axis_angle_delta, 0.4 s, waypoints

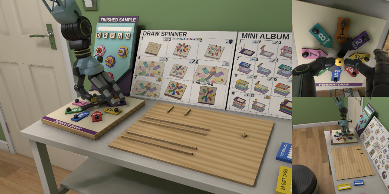R 713 -7 60, 0 -11 -99, -12 -99 11, 23, tips 0 -26 158, 30 105 171, 0 20 160, -30 114 166. Camera -135 -589 495, 84 36 -40, 36 -93 -8

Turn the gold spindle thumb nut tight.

position: -0.3 0.1 -0.2; rotation: 0.01 0.01 -1.00 51.6; gripper: 0.8; thumb: 0.0 0.4 -0.1; index: 0.0 0.0 0.0; middle: 0.0 -0.3 -0.1; ring: 0.0 0.0 0.0
